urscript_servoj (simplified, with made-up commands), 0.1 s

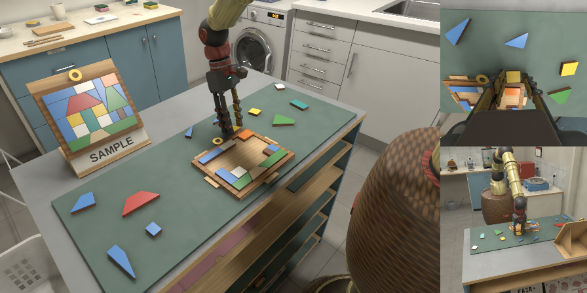R joints 8 36 30 75 2 55 -2, 605 -68 40, -26 7 -96, -14 -99 -3, 44. Torso joints 254. Camera 205 543 545, 46 -62 -63, -82 -57 -4
servoj([0.1354, 0.6226, 0.5179, 1.3072, 0.0419, 0.9606, -0.0267])
rq_move(171)
set_torso([0.254])

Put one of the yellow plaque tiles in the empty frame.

servoj([0.1348, 0.6236, 0.5183, 1.3070, 0.0416, 0.9605, -0.0259])
rq_move(196)
